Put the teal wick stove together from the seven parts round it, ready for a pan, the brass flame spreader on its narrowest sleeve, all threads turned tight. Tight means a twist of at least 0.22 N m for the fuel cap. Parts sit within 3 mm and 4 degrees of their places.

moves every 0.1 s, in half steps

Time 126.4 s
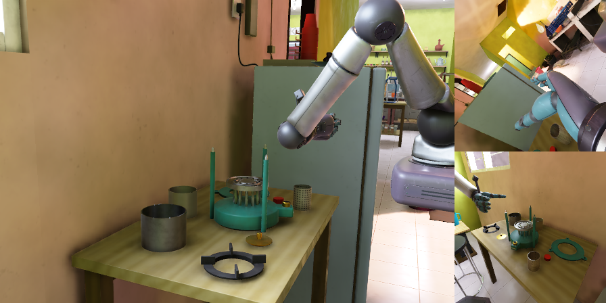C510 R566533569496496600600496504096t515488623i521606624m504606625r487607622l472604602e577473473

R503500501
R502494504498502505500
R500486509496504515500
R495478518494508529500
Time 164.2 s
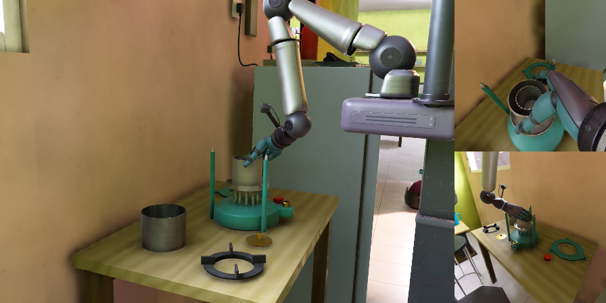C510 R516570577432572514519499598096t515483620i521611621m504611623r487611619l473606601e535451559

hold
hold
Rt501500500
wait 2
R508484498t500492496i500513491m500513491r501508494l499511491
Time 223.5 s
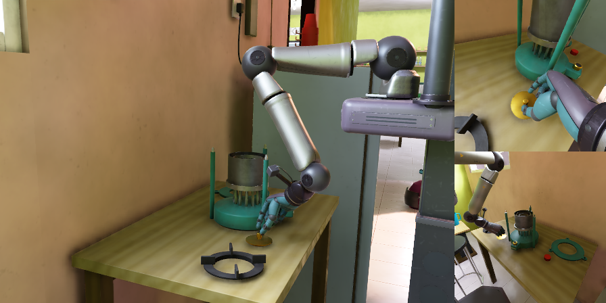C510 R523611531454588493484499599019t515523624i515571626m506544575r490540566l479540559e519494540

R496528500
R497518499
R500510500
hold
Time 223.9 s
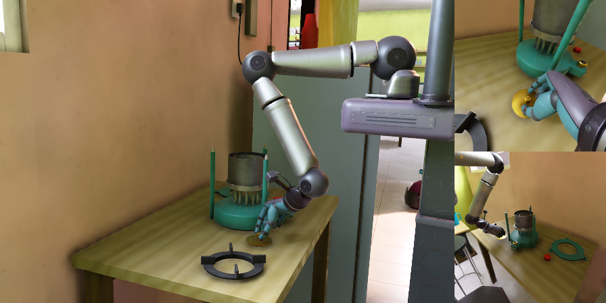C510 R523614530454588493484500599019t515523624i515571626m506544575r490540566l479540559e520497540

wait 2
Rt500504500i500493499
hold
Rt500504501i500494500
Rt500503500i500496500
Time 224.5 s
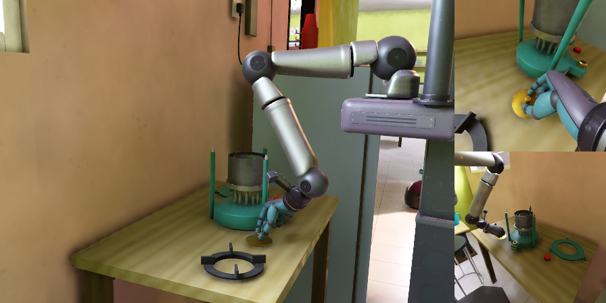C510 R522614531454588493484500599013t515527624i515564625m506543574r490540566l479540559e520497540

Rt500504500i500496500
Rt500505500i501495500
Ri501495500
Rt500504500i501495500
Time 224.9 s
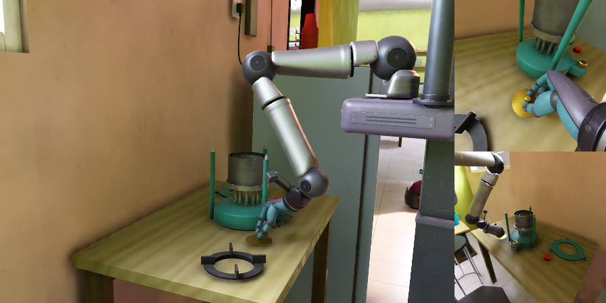C510 R522614531454588493484500599005t515531625i516559626m506543574r490540566l479540559e520497540

Rt500505500i500495500
Rt500504499i500497499
Rt501508497i501493497m500500498r500500498l500500499
Rt501513495i502488495m500500497r500500497l500500497
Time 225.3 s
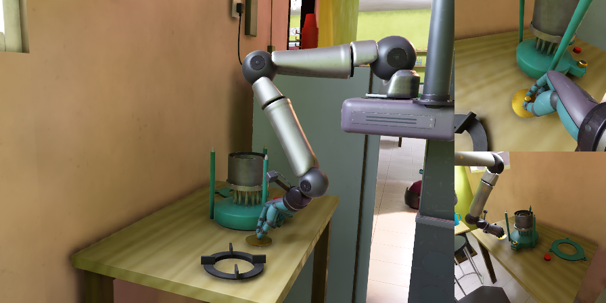C510 R522614531454588493484500599003t515533625i516558626m506543574r490540566l479540559e520497540

R503490501m500500497
R503472501t501513496i502488495m500500497r500500497
R503448501m500500497r500500497l501501498
R503426501i502488496m500500497l501501498
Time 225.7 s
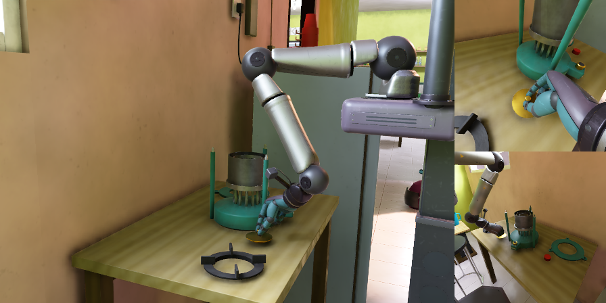C510 R523610531454588493484500599002t515533624i516557625m506544570r490540562l479540556e519494540

R499404503500496500500m500500497r500500497l500501498
R498384505500492500500
R496370511500490500500m500500497r500501497l500500498
R494364516500488500500
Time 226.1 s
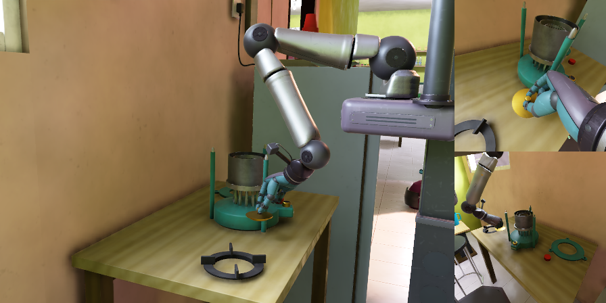C510 R522593531454589491481500598002t515533624i516557625m506544567r490540559l479541554e521475543

R491362522501486502500m500500497r500501498l500501498
R489364527501486502500e572336535
R484366536500486500500m500501497r499501499
R480370547500486500500
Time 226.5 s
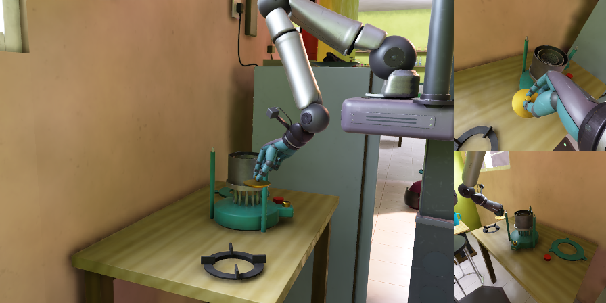C510 R520570535455589488473499596003t515533624i516557625m507544564r490541557l478542552e532448548

R476376556498486501500
R472384567500486500500r500501499l500500499
R467396580500486500500
R464410597501486502500
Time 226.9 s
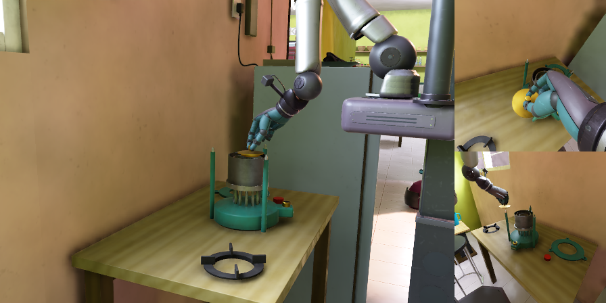C510 R515550545456589484465500594003t515533624i516557625m507545563r490542556l478542551e556422551

R464432610501486502500
R470460618501486502500
R482492617500486500500
R499524609500488500500
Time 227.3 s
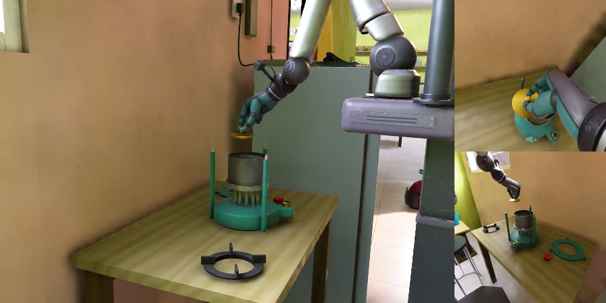C510 R509542564457588481458499591003t515533624i516557625m507545563r490543556l478542551e572414555

R515548592500490500500
R531562570500490500500
R537560545
R535546523
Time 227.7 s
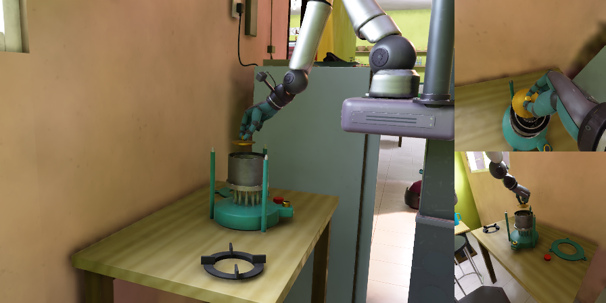C510 R512551578459589478452500588003t515533624i516557625m507545563r490543556l478542551e574422571

R526530508499498503500
R516516501
R509508500
hold
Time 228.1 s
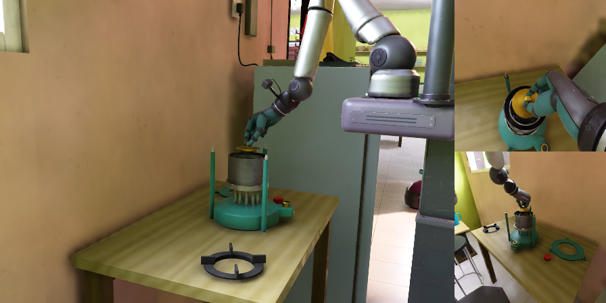C510 R515555579458588477451500587003t515533624i516557625m507545563r490543556l478542551e574427577

hold
R502498499502500499500
hold
hold
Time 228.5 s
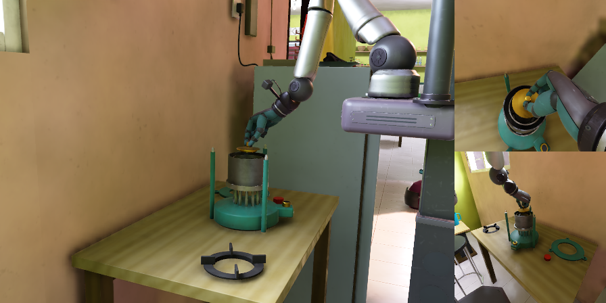C510 R516555579459588478451499587003t515533624i516557625m507545563r490543556l478542551e574427577

hold
R502510499
R502522499503500501500
R502532499
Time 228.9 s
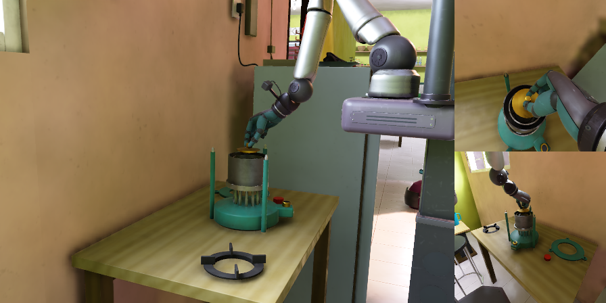C510 R515556579459588478451499587003t515533624i516557625m507545563r490543556l478542551e573428577

R502534499
R502530499
R502524499
R502518499
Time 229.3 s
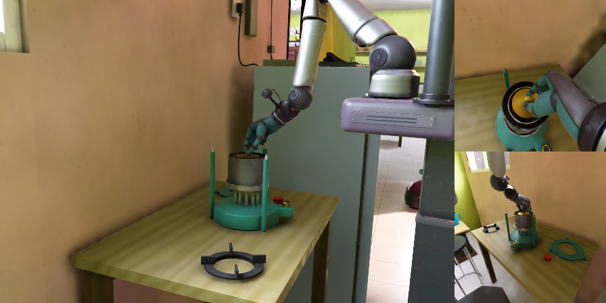C510 R515562579459589479451498587003t515533624i516557625m507545563r490543556l478542551e569433581

R502514499
R502510499
R502506499
hold
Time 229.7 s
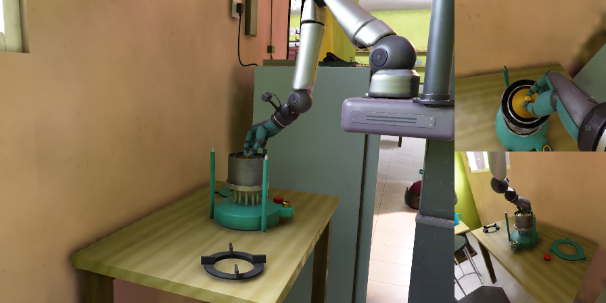C510 R515564579459589479451498587003t515533624i516557625m507545563r490543556l478542551e568436583

hold
hold
R502500499
hold
hold
R501502497
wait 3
R502500499t501509498i502490497
R502498499t500503499i500497499
Rt500499500i500501500
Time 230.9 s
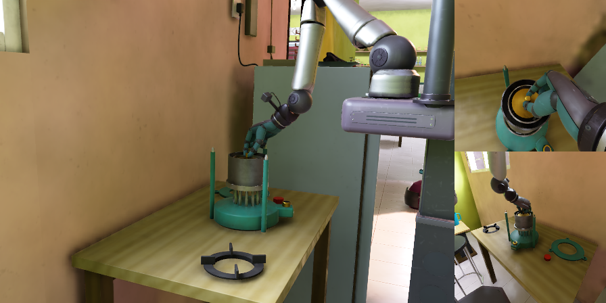C510 R515564579459589479451498587004t515532624i516558625m507545563r490543556l478542551e568436583

Rt500497500i499503500
Rt500495500i499505500
Rt500490500i499512500m500499505r500500503l501498504
Rt500494500i500509500m500499504r500499504l500499503
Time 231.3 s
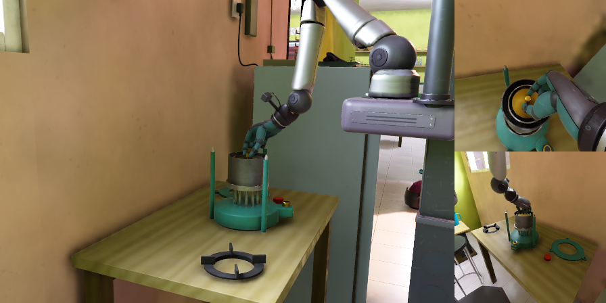C510 R515564579459589479451498587015t515525624i515566626m507544565r490542558l478541553e568436582

Rt500497500i500506500m500499508r500498507l501498506
Ri500501500m500500504r500499504l500499503
R504490500t500490500i500511500m500501504r500500504l500500503
R508476503t500478500i500522500m500500502r500500502l500500502
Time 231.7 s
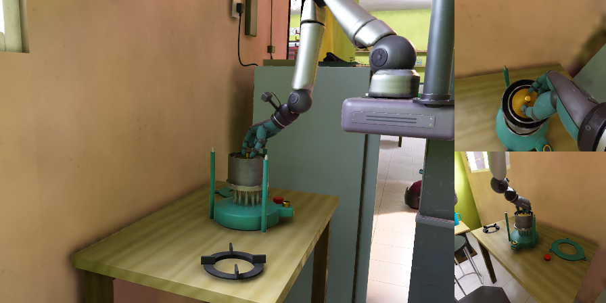C510 R515564579459589479451498587026t515519624i515575626m507544571r490541563l478540557e568436582

R511460508t500476500i500524500m500500502r500500502l501499502
R510448517502498499500t500483500m500499503r500500502l501500501
R506448535505494497500r500500502l501500501
R500456560512488497500r500499501
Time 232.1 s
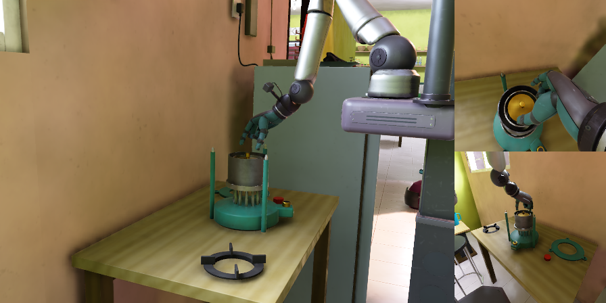C510 R517556582460589480450497586056t515498625i515595626m507543574r490541566l479539559e574428578

R491470579517482494500
R486482593524474491500
R484494592528470489500
R483504590530468488500
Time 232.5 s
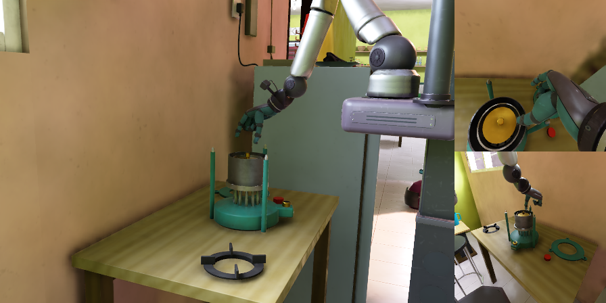C510 R514553598467593487437489577057t515498625i515595626m507543574r490540566l479539559e579426578

R484512587530468488500
R484516587530466488500
R485522585532466487500
R487526584532468489500
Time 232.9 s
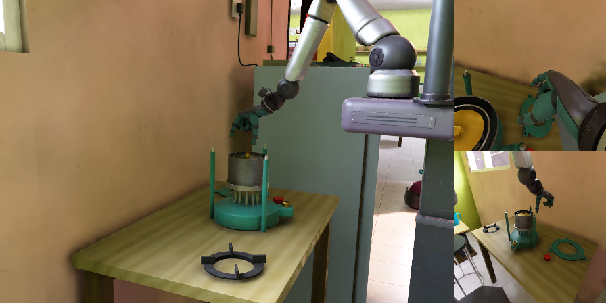C510 R511557613476597498422482560057t515498625i515595626m507543574r490540566l479539559e579431584

R488532581532468489500
R489536578531468490500
R490540578530468488500
R491544575530468488500
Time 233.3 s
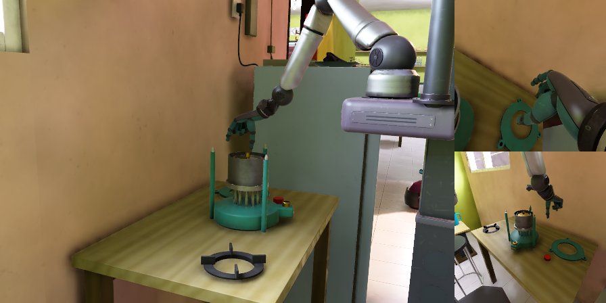C510 R509563627482598511411479541057t515498625i515595626m507543574r490540566l479539559e579439590

R493548574532468487500e503564543
R496552571532466489500e502568541
R499556567531466490500
R501560564531466490500
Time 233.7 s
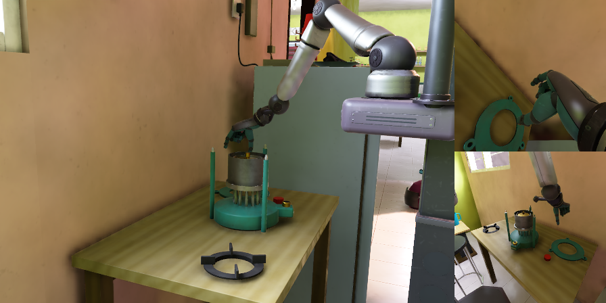C510 R509572640485596525404480519057t515498625i515595626m507543574r490540566l479539559e579450597

R503566558530468488500
R508570554532468487500
R512574548532468487500
R515578541532468489500
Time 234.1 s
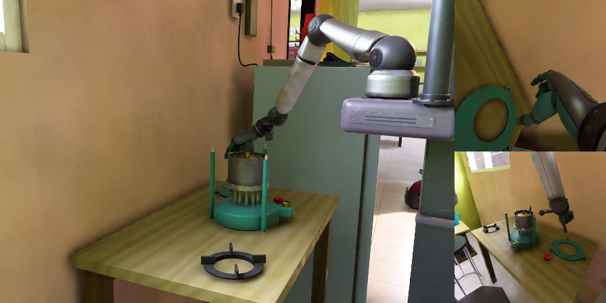C510 R510584650485591539401486497057t515498625i515595626m507543574r490540566l479539559e577462602

R519582535531468490500
R523586529530468488500
R526584523528470489500
R527582514526472490500
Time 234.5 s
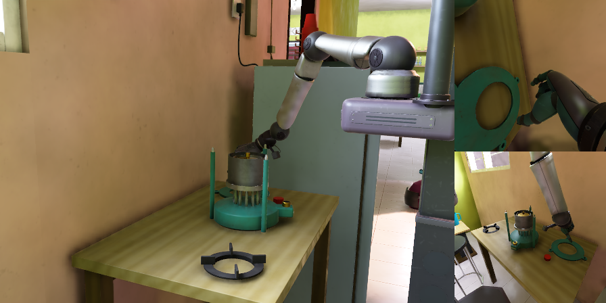C510 R513598656483584551403494477057t515498625i515595626m507543574r490540566l479539559e574476604

R526570508521478492500
R521554503515484495500
R515534499510490498500e507536506
R510520498
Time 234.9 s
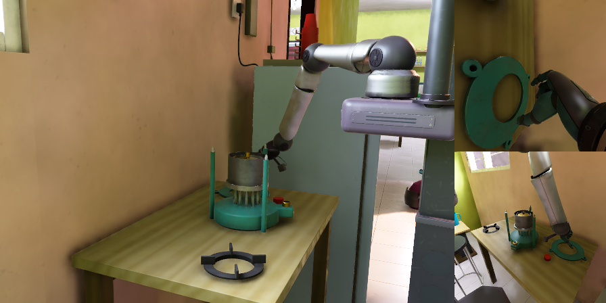C510 R516607657480580557405499468057t515498625i515595626m507543574r490540566l479539559e574485605

hold
R502502499502500499500
hold
hold
hold
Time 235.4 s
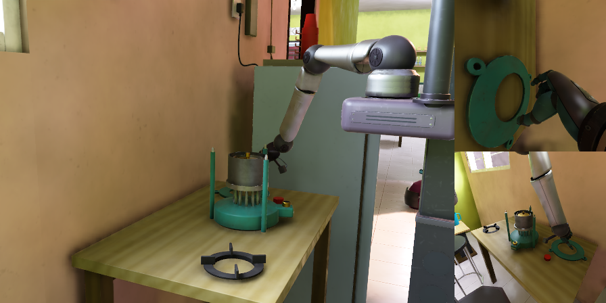C510 R517608657480580557405500467057t515498625i515595626m507543574r490540566l479539559e575486606

hold
hold
hold
R501496497
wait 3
R501516497
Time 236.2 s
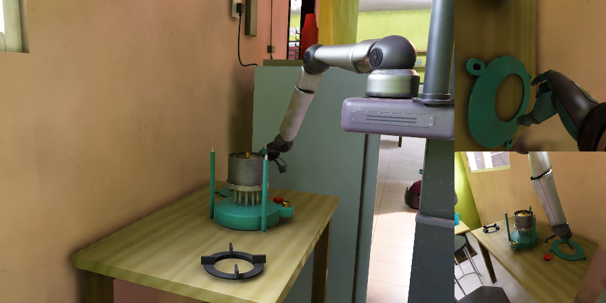C510 R517608657480580557405500467057t515498625i515595626m507543574r490540566l479539559e575486606

R501534497
R500546496
R501544497
R501536497
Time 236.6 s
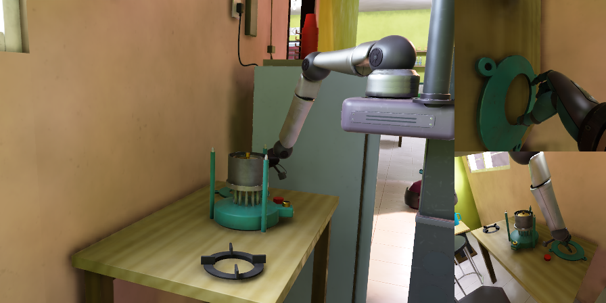C510 R517615656480580557405500467057t515498625i515595626m507543574r490540566l479539559e574492605

R501526497
R501516497
R501508497
hold
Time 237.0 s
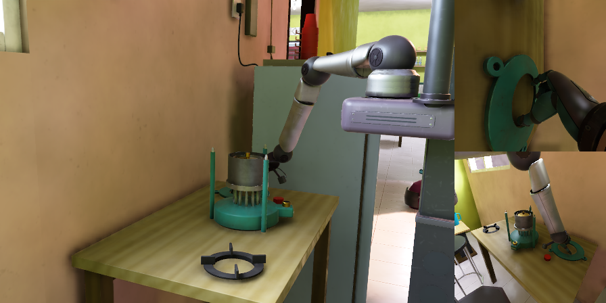C510 R517618656480580557405500467057t515498625i515595626m507543574r490540566l479539559e574496605

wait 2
Rt501487497i500509498
Rt500487497i500519494
Ri503519494
Rt501488496i507519493
